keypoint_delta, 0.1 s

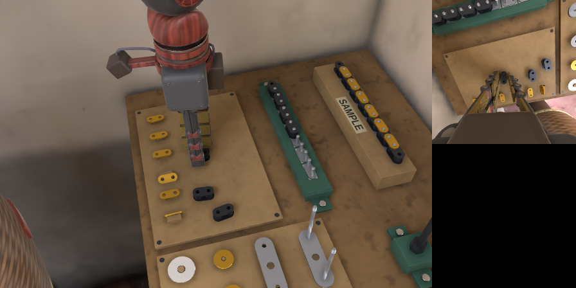R -56 488 408, 0 100 0, 4 0 -100, 23. Base. Camera 1281, -4 76 65, 100 6 0

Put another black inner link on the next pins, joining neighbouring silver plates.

R499501501501499486500499512 B500500500
